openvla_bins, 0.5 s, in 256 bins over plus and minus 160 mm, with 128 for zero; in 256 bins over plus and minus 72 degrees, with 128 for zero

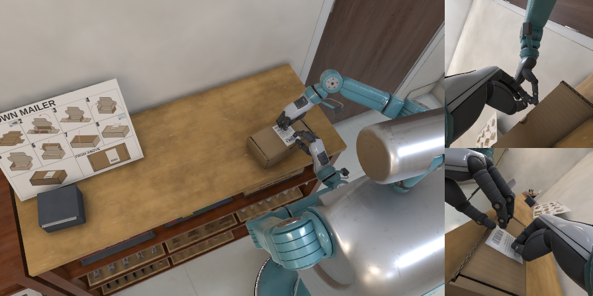R 223 -74 1309, -24 56 79, -87 23 -43, 0, tips 12 47 119, 19 47 124, 4 50 124. L 261 -33 1264, -56 -43 71, 15 79 60, 11, tips 14 -35 124, 21 -60 125, 4 -61 126. Base. Camera 1964, 3 -50 -87

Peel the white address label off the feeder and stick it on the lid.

128 128 128 128 128 128 0 129 128 129 127 126 127 128 128 128 127 127 129 128 128 128 33 128 128 128 128 128 128 128 128 128 128 128 128
